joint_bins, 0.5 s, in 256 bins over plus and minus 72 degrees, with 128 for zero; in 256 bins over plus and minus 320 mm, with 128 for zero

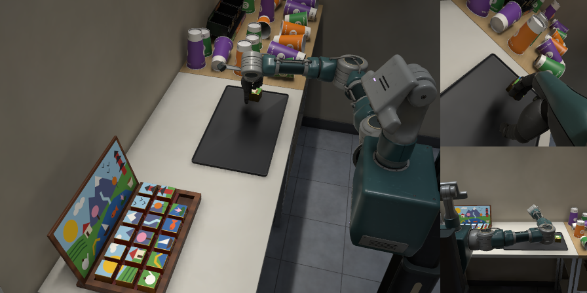R joints 80 78 -77 93 50 -96 93, 493 -543 81, 0 -1 -100, 14 -99 1, 50, tips 15 14 124, 24 79 126, 7 80 125, -10 40 66, -21 39 59. Torso joints 632. Base. Camera 236 817 1032, 19 -73 -66, -97 -26 0

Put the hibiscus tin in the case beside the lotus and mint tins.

130 125 125 98 128 132 126 133 128 128 128 128 128 128 128 128 128 128 128 128 128 128 128 128 128 128 128
